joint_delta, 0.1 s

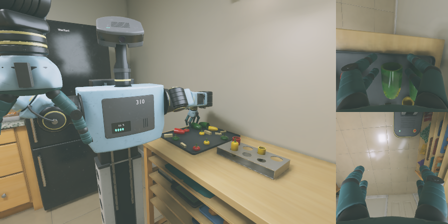R joints -12 134 39 106 -43 95 128, 380 -249 1219, 0 0 -100, 0 100 0, 112, tips 19 -66 131, 19 66 131, -19 66 131, -19 -66 131. L joints 118 104 69 53 92 63 -58, -335 679 906, -28 14 -95, -11 98 18, 61, tips 19 39 132, 19 -38 131, -19 -38 131, -19 38 131. Torso joints 712. Base. Camera 717 -216 1330, -82 52 -23, 54 84 -1

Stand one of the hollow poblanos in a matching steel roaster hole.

L505504502495498493502501t500500500i500500500m500500500r500500500 B500500500
